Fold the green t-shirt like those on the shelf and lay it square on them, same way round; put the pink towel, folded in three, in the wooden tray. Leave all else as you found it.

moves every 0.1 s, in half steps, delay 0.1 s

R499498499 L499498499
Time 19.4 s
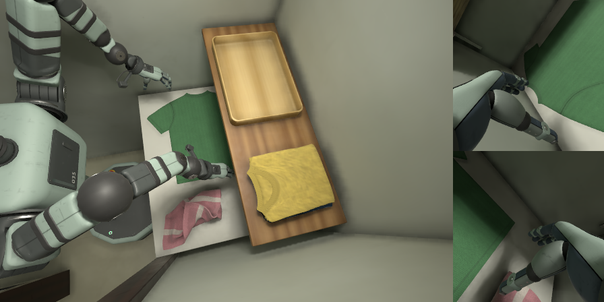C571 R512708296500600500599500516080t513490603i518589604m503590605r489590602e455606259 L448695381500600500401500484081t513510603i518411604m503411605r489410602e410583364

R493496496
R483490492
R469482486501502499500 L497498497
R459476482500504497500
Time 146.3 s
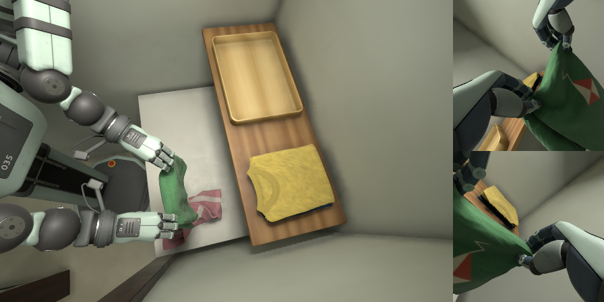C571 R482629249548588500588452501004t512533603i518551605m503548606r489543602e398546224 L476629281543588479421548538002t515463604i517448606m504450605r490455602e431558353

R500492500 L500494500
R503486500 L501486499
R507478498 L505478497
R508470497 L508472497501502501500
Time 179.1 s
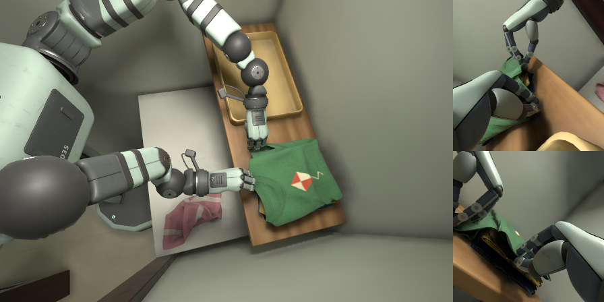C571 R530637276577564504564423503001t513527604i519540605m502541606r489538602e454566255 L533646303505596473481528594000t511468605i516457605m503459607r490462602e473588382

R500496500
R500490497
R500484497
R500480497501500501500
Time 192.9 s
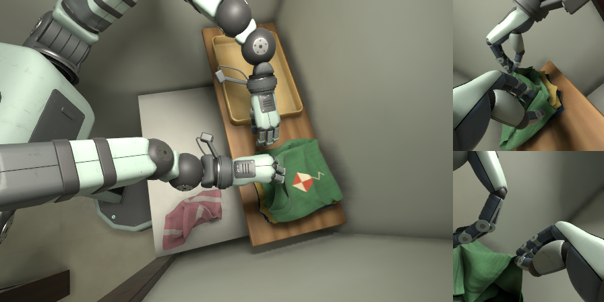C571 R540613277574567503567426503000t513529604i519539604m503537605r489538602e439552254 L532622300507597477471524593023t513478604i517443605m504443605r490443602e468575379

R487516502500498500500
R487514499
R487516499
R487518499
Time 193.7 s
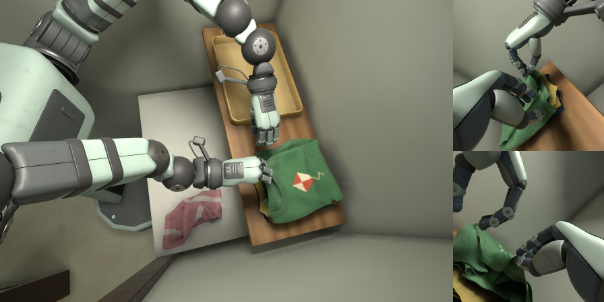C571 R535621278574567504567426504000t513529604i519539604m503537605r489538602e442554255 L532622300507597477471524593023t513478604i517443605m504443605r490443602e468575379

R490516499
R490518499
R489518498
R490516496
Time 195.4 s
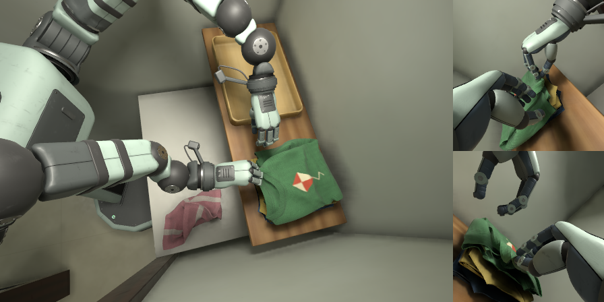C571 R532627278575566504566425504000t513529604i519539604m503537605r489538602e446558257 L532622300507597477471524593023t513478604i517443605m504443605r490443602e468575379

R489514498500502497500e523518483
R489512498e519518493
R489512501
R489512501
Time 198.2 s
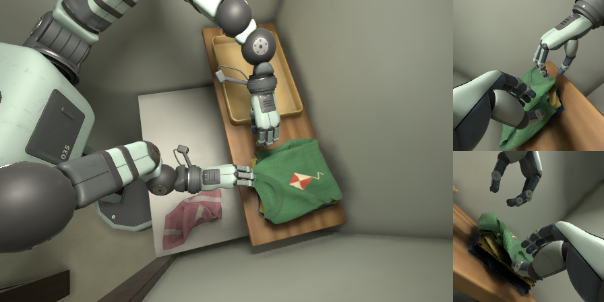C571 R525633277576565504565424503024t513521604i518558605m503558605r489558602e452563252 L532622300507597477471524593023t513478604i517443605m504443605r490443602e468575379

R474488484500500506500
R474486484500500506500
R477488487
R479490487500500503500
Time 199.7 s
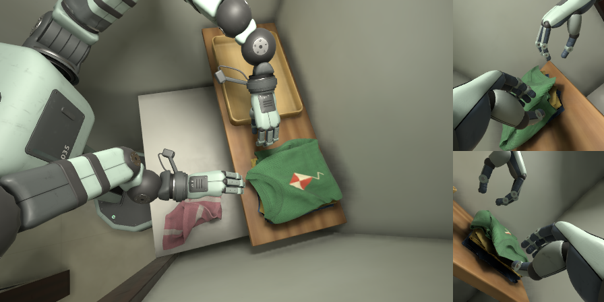C571 R518629272572570504569428503024t513521604i518558605m503558605r489558602e444555246 L532622300507597477471524593023t513478604i517443605m504443605r490443602e468575379

hold
L497498495503498500500t500504500i500495500m500496500r500496500
L500498492
L501500487501496501500i500496500
L502500483503494503500
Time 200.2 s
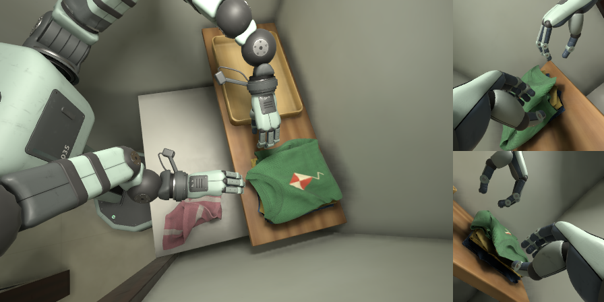C571 R518629272572570504569428503024t513521604i518558605m503558605r489558602e444555246 L533622299507597478469523592030t513482604i517439605m503439605r490439602e468574378

L505500480504492501500
L506500478506492500500
L504500477506490503500
L506500476507490504500
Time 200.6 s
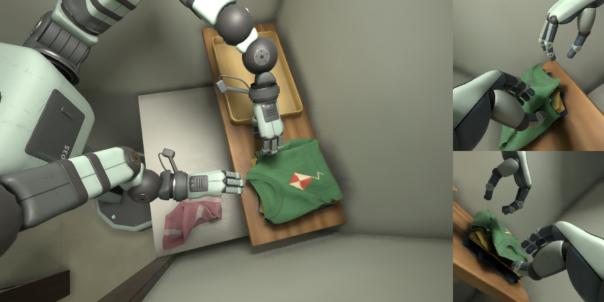C571 R518629272572570504569428503024t513521604i518558605m503558605r489558602e444555246 L535622295507598483463519591031t513482604i517439605m503439605r490439602e470573372

L506502476506490503500
L506504478507488501500
L506506478509488502500
L505506480509486502500
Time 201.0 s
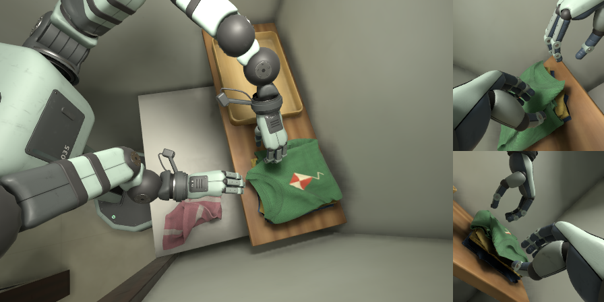C571 R518629272572570504569428503024t513521604i518558605m503558605r489558602e444555246 L536623290506599489455513588031t513482604i517439605m503439605r490439602e471571365

L502510480507488504500
L503512481507490504500
L502516486507492504500
L501518490
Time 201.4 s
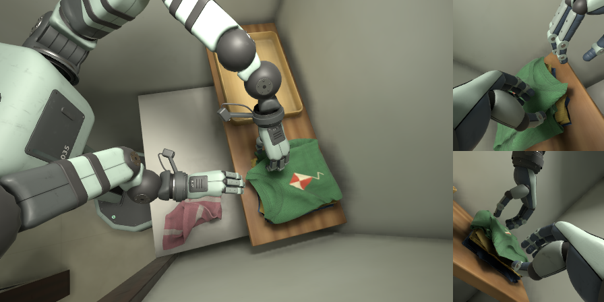C571 R518629272572570504569428503024t513521604i518558605m503558605r489558602e444555246 L538626286503600495448506585031t513482604i517439605m503439605r490439602e472571358

L500518492503498503500
L500520494503498503500
L498518496503498500500
L497516497503498500500
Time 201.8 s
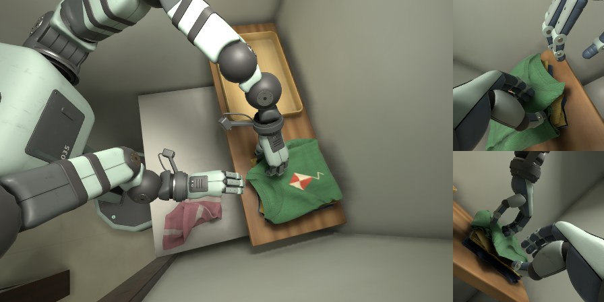C571 R518629272572570504569428503024t513521604i518558605m503558605r489558602e444555246 L538631285502600497446504584031t513482604i517439605m503439605r490439602e473572355

L497510497
L497506500
L497502500
hold
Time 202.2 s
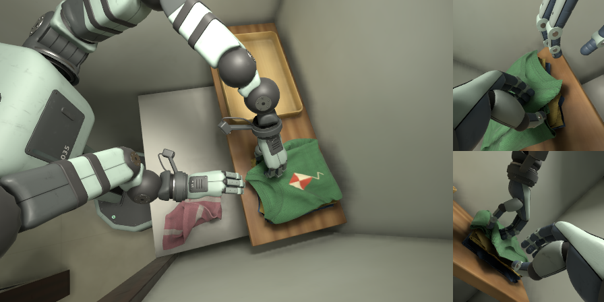C571 R518629272572570504569428503024t513521604i518558605m503558605r489558602e444555246 L538633285502600498446503584031t513482604i517439605m503439605r490439602e473573355

L497500500
hold
Lt500499500i500501500m500501500r500502500
Lt500496500i500504500m500504500r500505500
Lr500505500
Li500504500m500504500r500506500
Lt500497500i500504500m500504500r500506500
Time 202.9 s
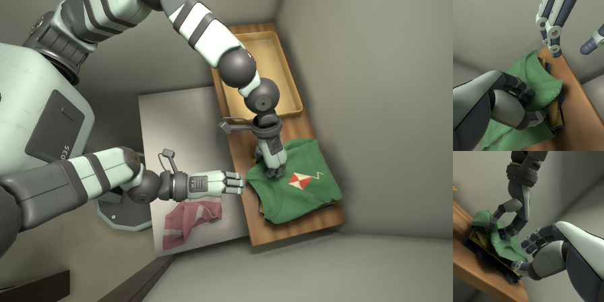C571 R518629272572570504569428503024t513521604i518558605m503558605r489558602e444555246 L538633285502600498446503584024t513479604i517442605m504442605r490443602e473573355

Li500504500m500504500r500506500
Li500504500m500504500r500506500
Lt500497500i500504500m500504500r500506500
Li500504500m500504500r500506500
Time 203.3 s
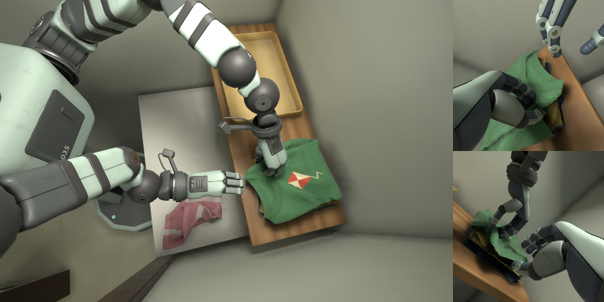C571 R518629272572570504569428503024t513521604i518558605m503558605r489558602e444555246 L538633285502600498446503584019t513477604i517446605m504446605r490449603e473573355

Lt500497500i500505500m500504500r500506499
Lt500497500i500505500m500504500r500506499
Lt500497500i500505500m500504500r500506500
Lt500496500i500505500m500504500r500505500
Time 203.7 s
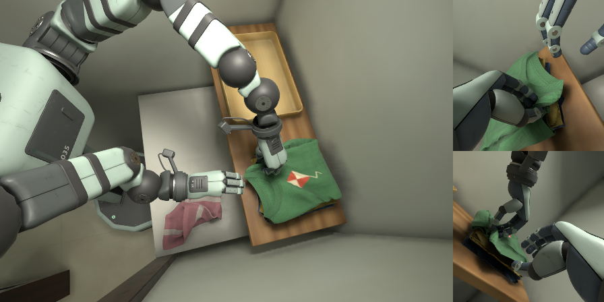C571 R518629272572570504569428503024t513521604i518558605m503558605r489558602e444555246 L538633285502600498446503584011t513474604i517451605m504451605r489456602e473573355

Li500505500m500504500r500505500
Lt500496500i500506499m500505500
Lt500496500i500506499m500505500
Lt500495500i500505499m500505500
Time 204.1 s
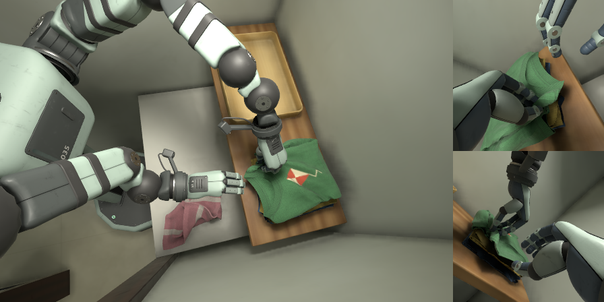C571 R518629272572570504569428503024t513521604i518558605m503558605r489558602e444555246 L538633285502600498446503584003t513472605i517457605m504456605r489461603e473573355

Lt500494500i500505499m500506500
Lt500492499
Lt501491497i500505498m500504498
Lt501485495i499508497m500506497
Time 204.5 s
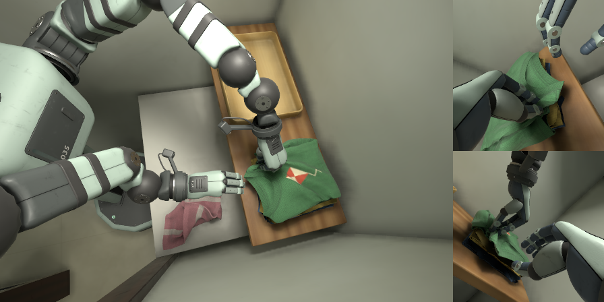C571 R518629272572570504569428503024t513521604i518558605m503558605r489558602e444555246 L538633285502600498446503584001t513472606i518458605m503458607r489462602e473573355

Lt502480493i498511496m501507496
hold
hold
hold
hold
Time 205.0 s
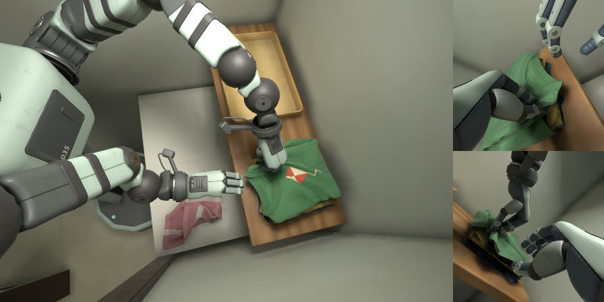C571 R518629272572570504569428503024t513521604i518558605m503558605r489558602e444555246 L538633285502600498446503584000t511471605i514458605m504458607r489462602e473573355

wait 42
L496494502
L496490504
L496490507
L495492509
L495494512
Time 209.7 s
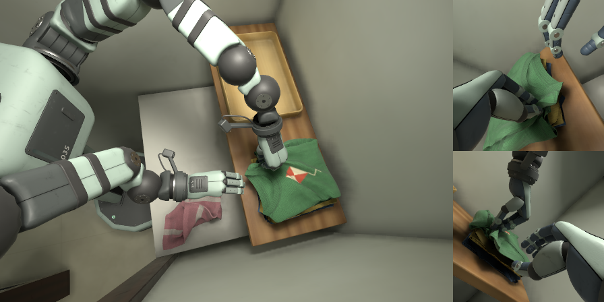C571 R518629272572570504569428503024t513521604i518558605m503558605r489558602e444555246 L538631286502600498446503584000t511471605i514458605m504458607r489462602e473572356

L495498512
L495498512
L495498512
L495498512
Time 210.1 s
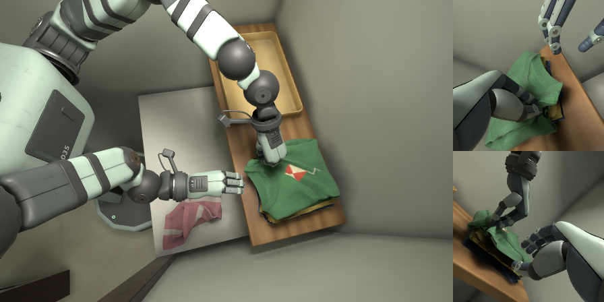C571 R518629272572570504569428503024t513521604i518558605m503558605r489558602e444555246 L538631289502600498446503584000t511471605i514458605m504458607r489462602e472572358

L495500512
hold
L496498502
hold
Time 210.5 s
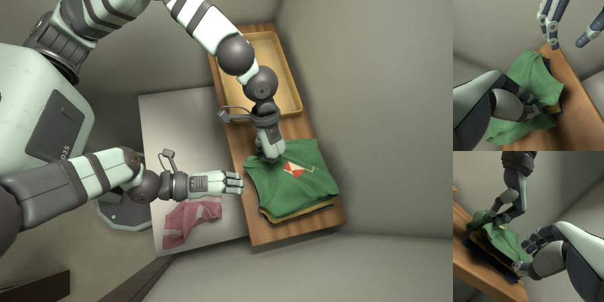C571 R518629272572570504569428503024t513521604i518558605m503558605r489558602e444555246 L537631290502600498446503584000t511471605i514458605m504458607r489462602e472571360

L497498500
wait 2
L499500499
L503502497499498501500
L505504494
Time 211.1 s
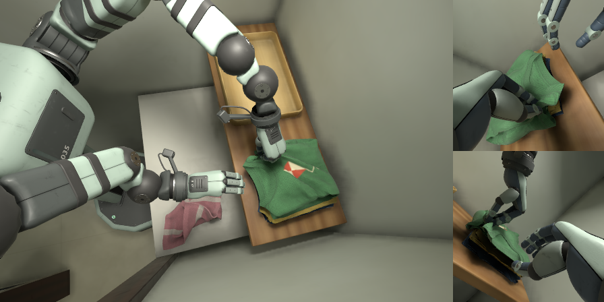C571 R518629272572570504569428503024t513521604i518558605m503558605r489558602e444555246 L538631290501600497445503584000t511471605i514458605m504458607r489462602e472572359

L505502494
L504504496
L504504496
L503502497
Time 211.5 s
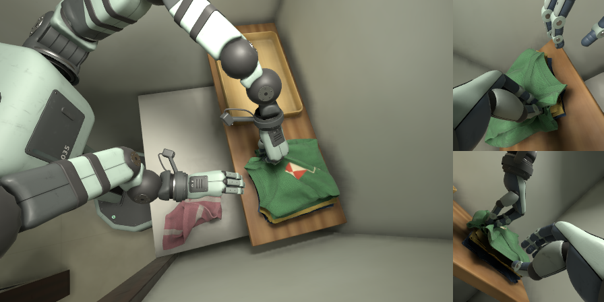C571 R518629272572570504569428503024t513521604i518558605m503558605r489558602e444555246 L539632289501600497445503584000t511471605i514458605m504458607r489462602e473573358

hold
L497498500499500499500
hold
hold
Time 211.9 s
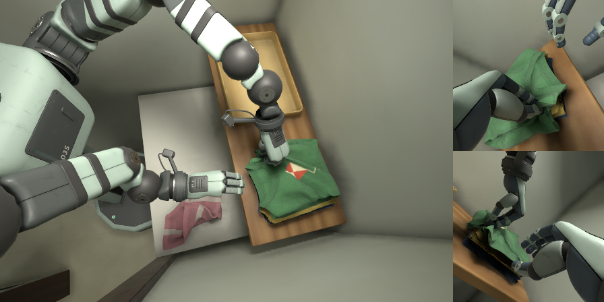C571 R518629272572570504569428503024t513521604i518558605m503558605r489558602e444555246 L540632289502600496445504584000t511471605i514458605m504458607r489462602e473573358

hold
Lt503481494r500499500
Lt502489496i503505498m500500498r499494501
L497498500t502501499i503492501m499490499r499485501
Lt501509499i502484500m500484499r499478501
L496496502501502499500t500511499i501483500m500487499r500486500
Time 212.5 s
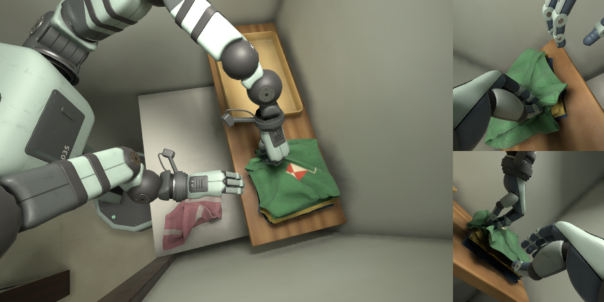C571 R518629272572570504569428503024t513521604i518558605m503558605r489558602e444555246 L540632289502600496445504584002t512470605i517457605m504455606r489457603e473573358

Lt500510500i501487500m500490500r501493499
Lt500505500i500494500r501497499
L497498500r501497499
hold
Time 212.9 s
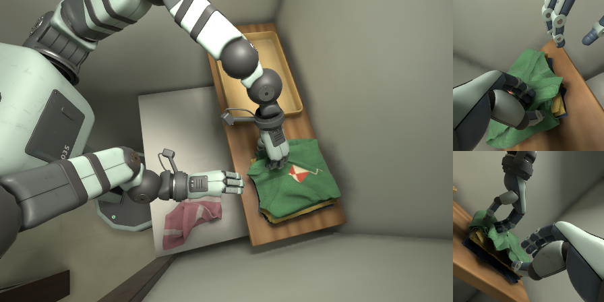C571 R518629272572570504569428503024t513521604i518558605m503558605r489558602e444555246 L540631289502600497446504584027t512481604i518440606m503441605r489443602e473573358

hold
Lt500499500
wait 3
L497494500
L496488502e503504500
L493482502i500501500
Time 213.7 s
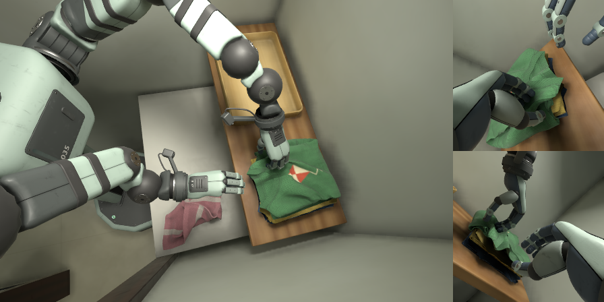C571 R518629272572570504569428503024t513521604i518558605m503558605r489558602e444555246 L540631289502600497446504584028t513481604i517440606m503441606r490440602e473572358

L492478503499500499500
L490472505497500497500
L488468508497498497500
L484468509497494497500
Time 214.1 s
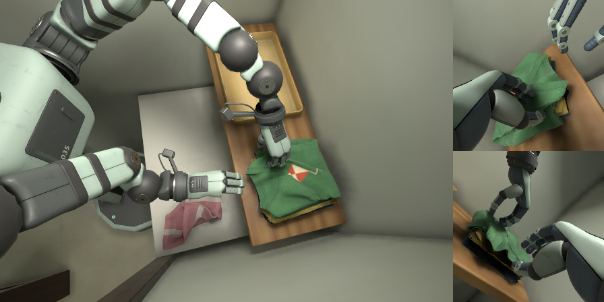C571 R518629272572570504569428503024t513521604i518558605m503558605r489558602e445555246 L539627290503600496446505584027t513481604i517441605m503441606r490440602e472571360

L482472511499490499500
L480474514499486499500
L477476514499484499500
L475478516499486499500
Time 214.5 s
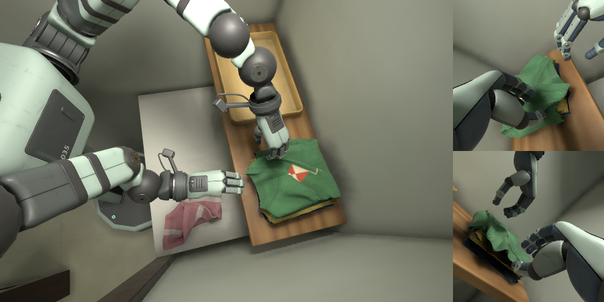C571 R518629272572570504569428503024t513521604i518558605m503558605r489558602e445555246 L535620293505600494439508579027t513481604i517441605m503441606r490440602e467566365

L475480516499486499500
L474482517499486499500
L474484517499488499500
L475488516499490499500
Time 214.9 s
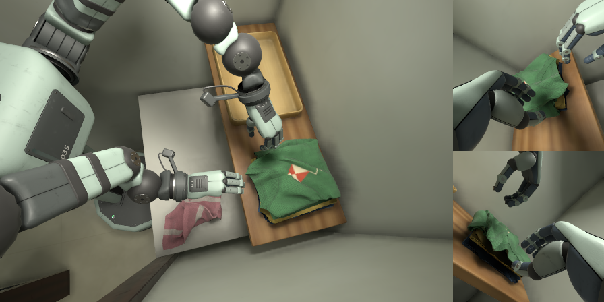C571 R518629272572570504569428503024t513521604i518558605m503558605r489558602e445555246 L531616296506600494432509572027t513481604i517441605m503441606r490440602e464564369

L478492513500490500500
L484494509500492500500
L488496505
L492496503500498500500
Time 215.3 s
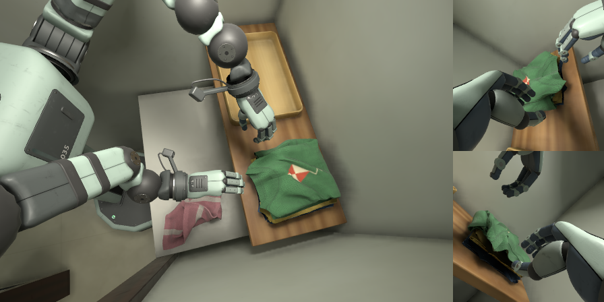C571 R518629272572570504569428503024t513521604i518558605m503558605r489558602e445555246 L526615300507599493426510567027t513481604i517441605m503441606r490440602e460562373

hold
hold
hold
B498497504
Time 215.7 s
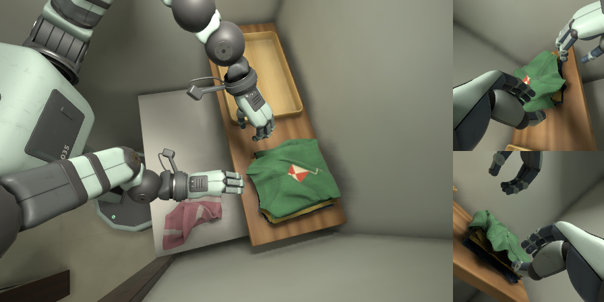C571 R518629272572570504569428503024t513521604i518558605m503558605r489558602e445555246 L526614300507600493426510567027t513481604i517441605m503441606r490440602e460561374

B492489516
B483477533
B475465549
L484492488 B470457560
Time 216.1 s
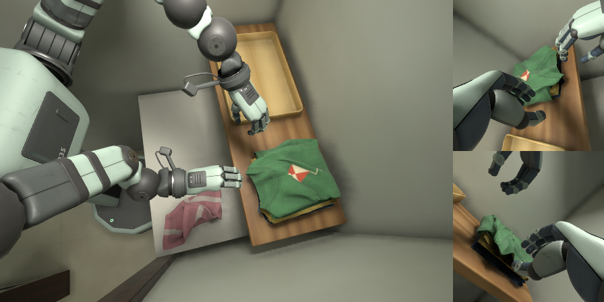C571 R514629277571570510569428510024t513521604i518558605m503558605r489558602e441555243 L519615306507600494420510560027t513481604i517441605m503441606r490440602e445561372

B468453565
B468453564
R504504501 B471457559
B476465550
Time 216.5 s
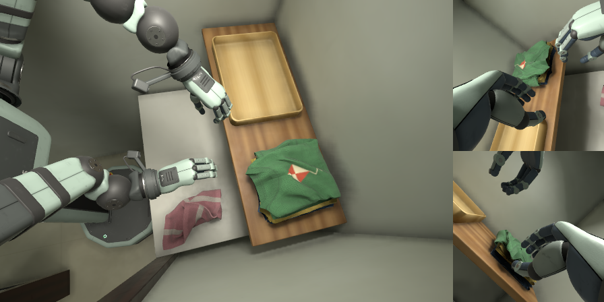C571 R499628280569569523566428521024t513521604i518558605m503558605r489558602e437555238 L500613309509599496411510545027t513481604i517441605m503441606r490440602e422561365

B483476536
B491488519
hold
hold
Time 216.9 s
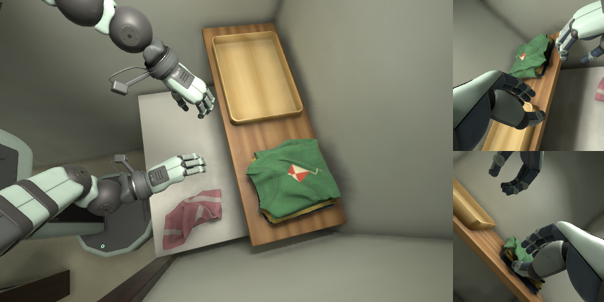C571 R494629283566569529564428527024t513521604i518558605m503558605r489558602e435555234 L492614312509600497408510537027t513481604i517441605m503441606r490440602e405562359

hold
hold
hold
hold
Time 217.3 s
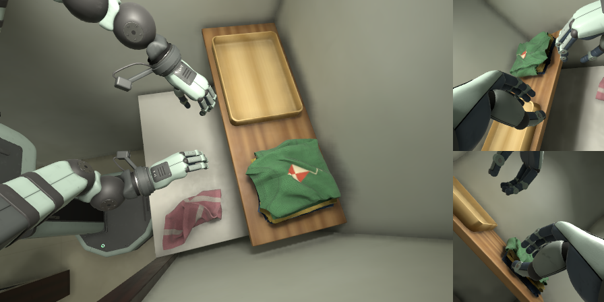C571 R495629284566570528564428527024t513521604i518558605m503558605r489558602e435555234 L493614313509600496408510537027t513481604i517441605m503441606r490440602e405561359

hold
hold
hold
hold
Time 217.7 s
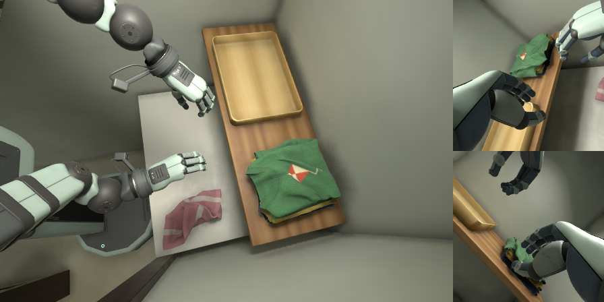C571 R495629284566570529564428527024t513521604i518558605m503558605r489558602e435555234 L493614313509600496408510537027t513481604i517441605m503441606r490440602e405561359

B495499496
B482498485
B467497473
B459497467
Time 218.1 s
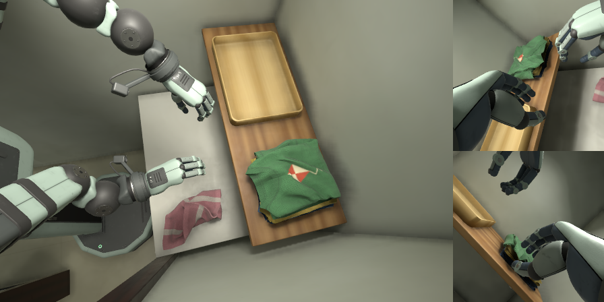C571 R491630277567570526566429524024t513521604i518558605m503558605r489558602e426555229 L490615306508600495409509541027t513481604i517441605m503441606r490440602e402561355

B463497471
B476497481
hold
hold
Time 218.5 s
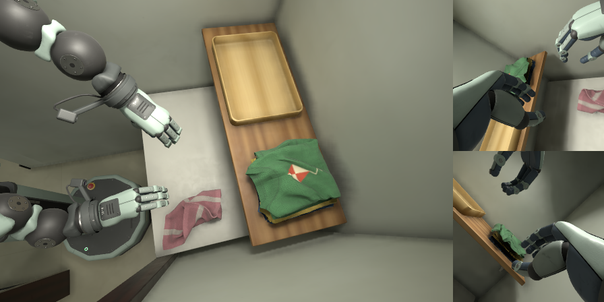C571 R474627263569569522566427520024t513521604i518558605m503558605r489558602e414555222 L475612292510599496412511546027t513481604i517441605m503441606r490440602e397561349

hold
hold
hold
hold
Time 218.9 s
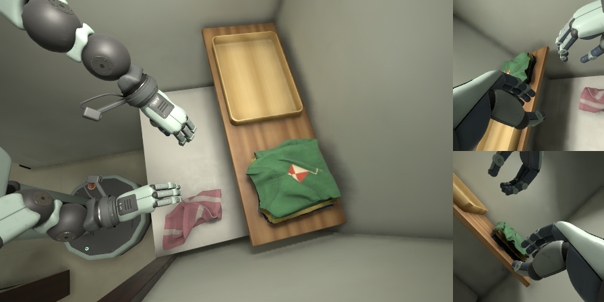C571 R481630266568570522567429520024t513521604i518558605m503558605r489558602e414555222 L482616295508600495412509546027t513481604i517441605m503441606r490440602e398562349

hold
hold
hold
L507504501
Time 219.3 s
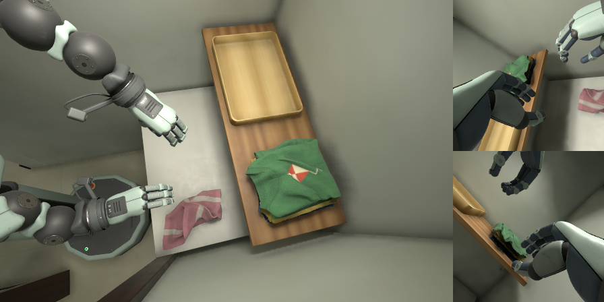C571 R478629265569569522566428520024t513521604i518558605m503558605r489558602e414555222 L479614294509600495412510546027t513481604i517441605m503441606r490440602e398562349

R497500500 L499500499
R491506498e500510500 L490504496e500510500
R489518498e501524499 L490516496e501524499
R493532499e503536497 L496532499e503538497
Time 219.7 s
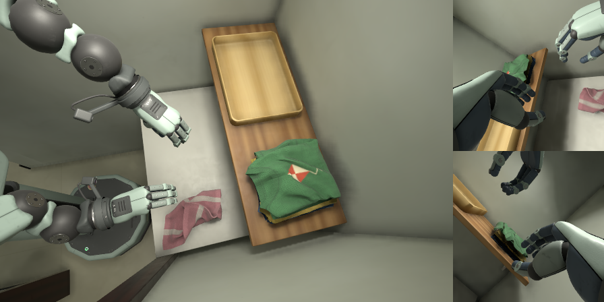C571 R478631265569569522566428520024t513521604i518558605m503558605r489558602e414557222 L479616294509599495412510546027t513481604i517441605m503441606r490440602e397564349

R499544499e504546501 L501544499e504544498
R501554499e509552508 L501554499e506548500
R499552499e507550507 L499550499e504546501
R496542499e504544501 L497542500e503544500
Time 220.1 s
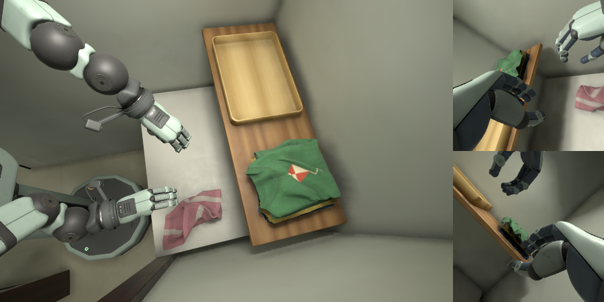C571 R479641265568570522567428520024t513521604i518558605m503558605r489558602e415565223 L480626294509600495412510546027t513481604i517441605m503441606r490440602e398571349

R493538499e501542499 L496536499e503542500
R494538497e501542499 L494536497e503542497
R496540499e503542500 L497540497e503542497
R499538499e501540499 L500538497e503542497
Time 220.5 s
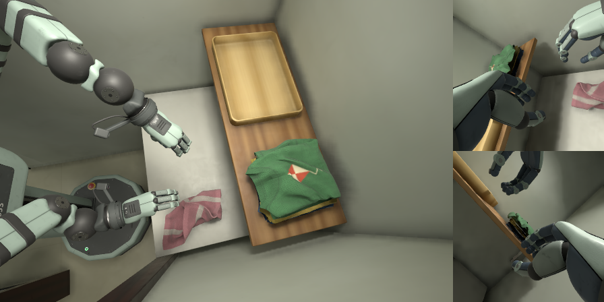C571 R478651265569569522566428520024t513521604i518558605m503558605r489558602e415577223 L479636294509599495412510546027t513481604i517441605m503441606r490440602e398582349

R499540499e500540497 L499538499e504542498
R499538499e500540497 L499536499e501542499
R496540499e501542499 L497538500e501542499
R496540499e501542499 L497540497e503542500
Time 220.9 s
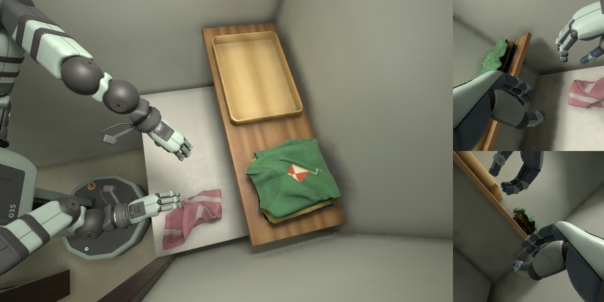C571 R479660265569570522566428520024t513521604i518558605m503558605r489558602e415586223 L480645294509600495412510546027t513481604i517441605m503441606r490440602e398591349

R496540499e503542500 L497540497e504544498
R496538499e501542499 L499540499e504542498
R496536499e500540497 L499536499e501540499
R497528500e495534490 L497526497e500538497
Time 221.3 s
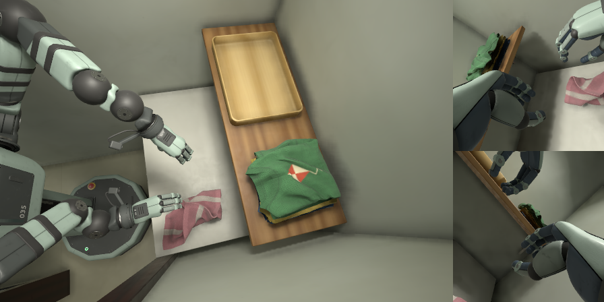C571 R478669265569570522566428520024t513521604i518558605m503558605r489558602e415595223 L480654294509600495412510546027t513481604i517441605m503441606r490440602e398600349

R496516499e495522490 L497514497e500526497
Re498508496
hold
hold
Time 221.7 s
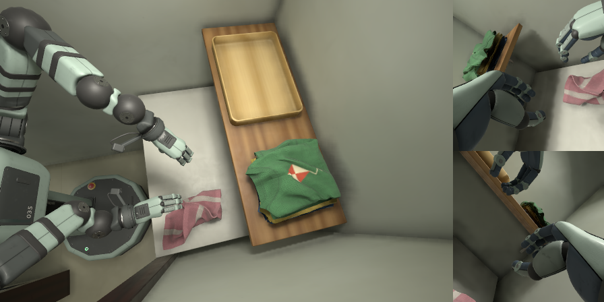C571 R478670265569569522566428520024t513521604i518558605m503558605r489558602e414597222 L479656294509599495412510546027t513481604i517441605m503441606r490440602e397603349

hold
hold
R497508497t500497500i500503500m500503500r500503500 L497510503500498500500t500503500i500497500m500498500r500498500
R496518496499498501500t500494500i500506500m500507500r500507500 L499520507500496500500t500506500i500494500m500494500r500494500
